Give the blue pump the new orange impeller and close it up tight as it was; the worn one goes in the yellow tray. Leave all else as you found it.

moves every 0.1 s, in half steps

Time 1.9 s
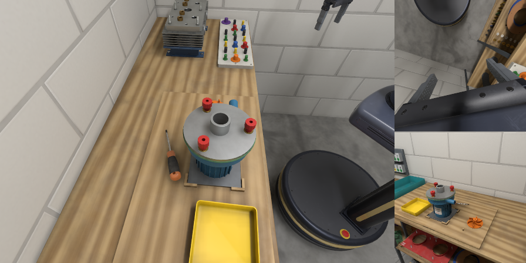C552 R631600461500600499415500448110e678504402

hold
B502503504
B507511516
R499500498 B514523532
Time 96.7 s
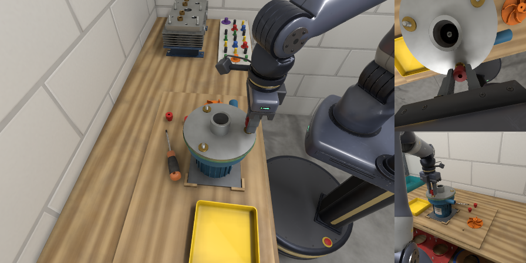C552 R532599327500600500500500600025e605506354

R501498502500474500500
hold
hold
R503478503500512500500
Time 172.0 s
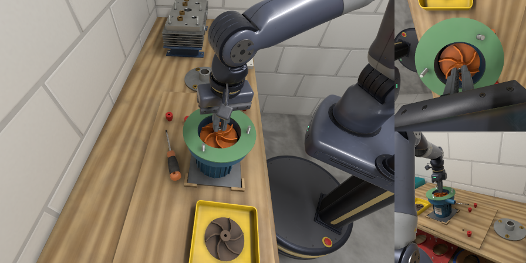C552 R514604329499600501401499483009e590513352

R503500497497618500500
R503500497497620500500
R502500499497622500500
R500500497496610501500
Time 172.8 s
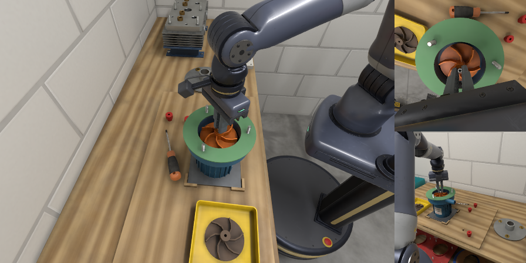C552 R514604329500600501449499586009e589514351

hold
R501498502500500500500
hold
hold
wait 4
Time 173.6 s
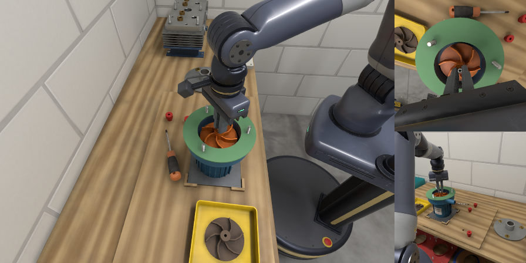C552 R514604329501600501449500586009e589513351

R501498502
R501498502500500500510
R501498502498470501509
R500500500498424501500
R500500500501392502500
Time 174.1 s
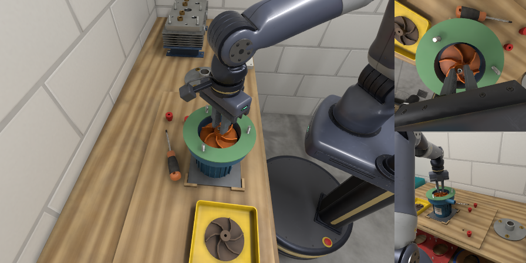C552 R514604329500600500429500570018e589513352

R500500500501380502500
R503498500500380500500
R503498503500380500500
R501498502500380500500
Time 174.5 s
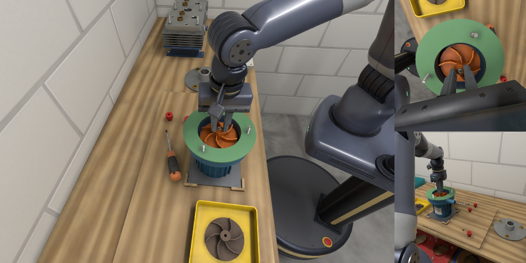C552 R514604329499600500401499489018e589513352

R503498500503380500500
R503500500503378500500
R501500502500380500500
R503498503500382500500
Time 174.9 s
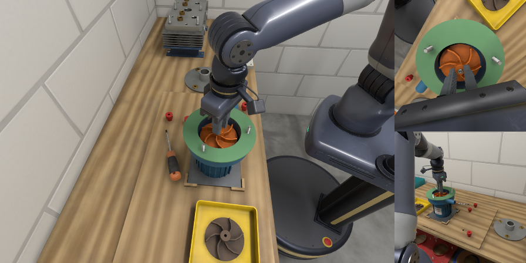C552 R514604328500600500447500415018e589513352

R503498503503380500500
R503498500503380500500
R502498499502380499500
R501498502500382500500
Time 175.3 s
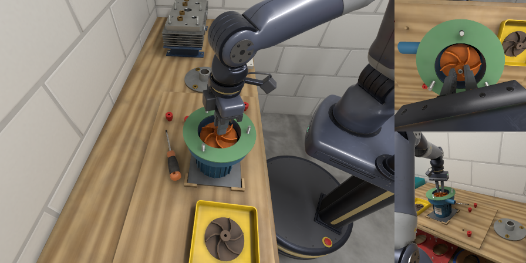C552 R514604328500600500534500406018e589513352

R503500503500382500500
R503498503503380500500
R503498500503380500500
R503498500500378500500
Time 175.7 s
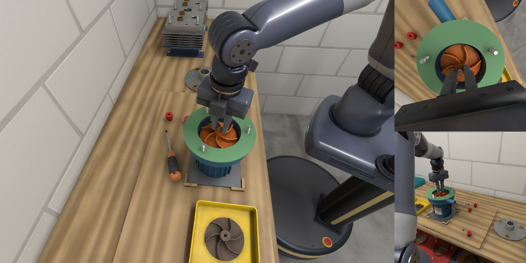C552 R514604329500600500594501467018e590513352

R501500502500380500500
R501500502501380502500
R501498502503378500500
R501498502503380500500
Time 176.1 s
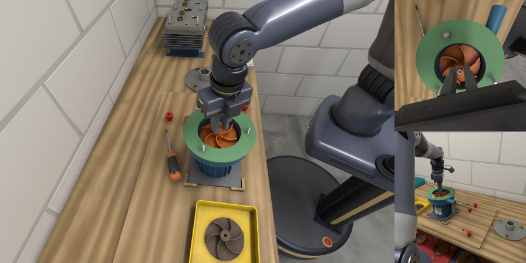C552 R514604329500600500585500553018e590513352

R501498502500380500500
R504498502500432500482
R504498502500528500500
R503500500500596500500
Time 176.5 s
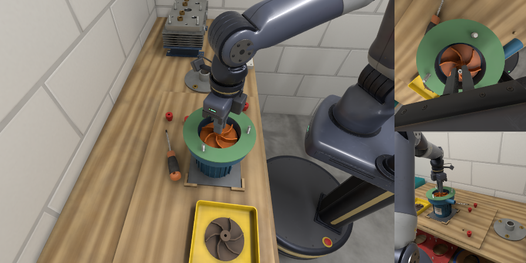C552 R514604328499600500557500582010e590513352

R503500503497622500500
R503500503497622500500
R503500503499624498500
R503500503500622500500
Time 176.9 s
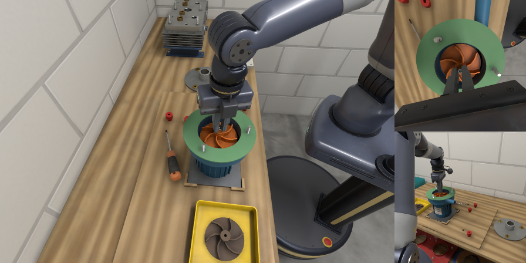C552 R514604328499600500598501519009e589513352

R503500503500622500500
R503500503499620498500
R504500505497622500500
R504500505497624500500
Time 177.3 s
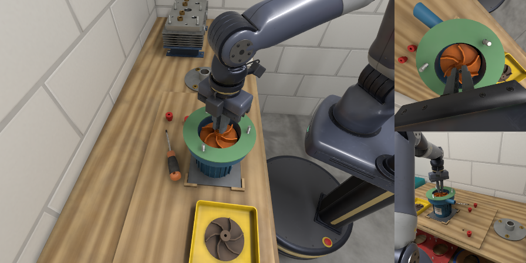C552 R514604328499600500568500427009e590513352

R505500503499622498500
R505500503499624498500
R504500502499622498500
R504500502499622498500
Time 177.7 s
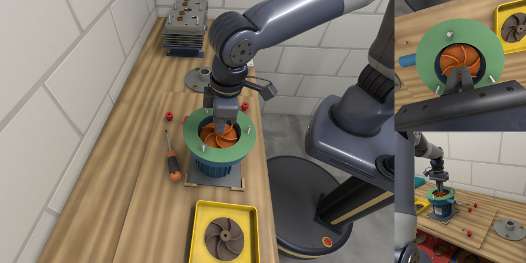C552 R514604328499600500486500401009e590513352

R504500502499624498500
R504500502497622500500
R503500503497622500500
R503500503497622500500
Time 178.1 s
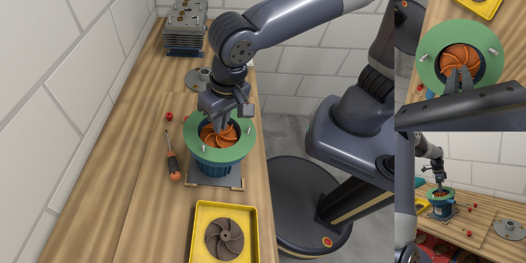C552 R514604328499600500414499450009e589513352

R503500503499622498500
R504500502500620500500
R504500502500622500500
R504500502498622501500
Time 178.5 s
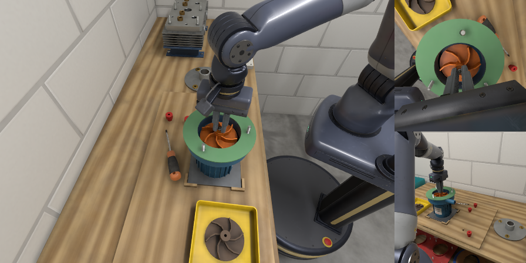C552 R514604328500600500407499537009e589513352

R503500503498620501500
R503500503499596498500
R503500503499546498500
hold
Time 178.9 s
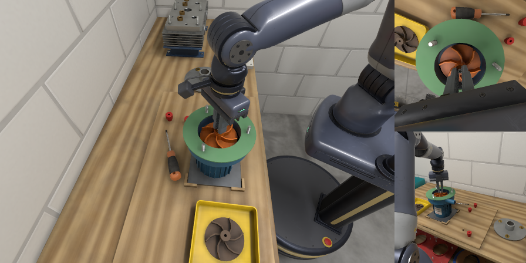C552 R514604328500600500448500585009e589513352

hold
R504500502500450500510
R504500502503400500509
R503498503503378500500
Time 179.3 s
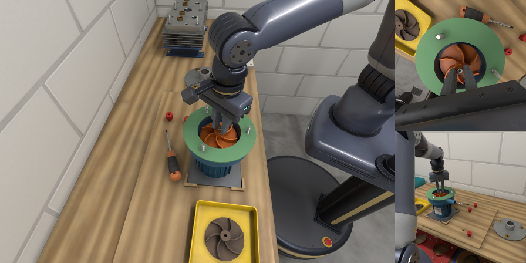C552 R514604329499600500422499562018e590513352

R501496502500380500500
R501496502500382500500
R501496502500380500500
R502498499502378499500
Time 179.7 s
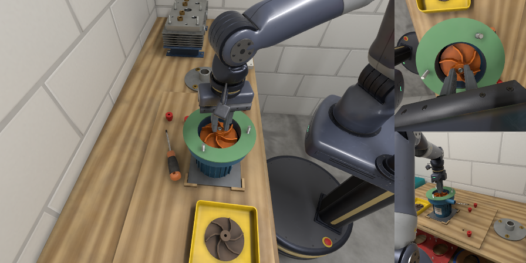C552 R514604329499600500401499489018e590513352

R501498502503380500500
R501500502501380502500
R503498500500378500500
R503498500502380499500
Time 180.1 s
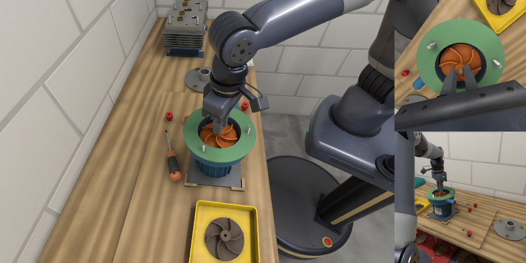C552 R514604329499600500456500410018e590513352

R501498502503378500500
R501498502501378502500
R503498500500380500500
R501498502502378499500
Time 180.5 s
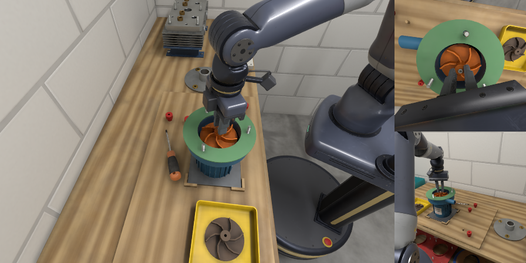C552 R514604328499600500543500410018e590513352

R501500502503378500500
R501500502501380502500
R503498500500378500500
R501498502502380499500
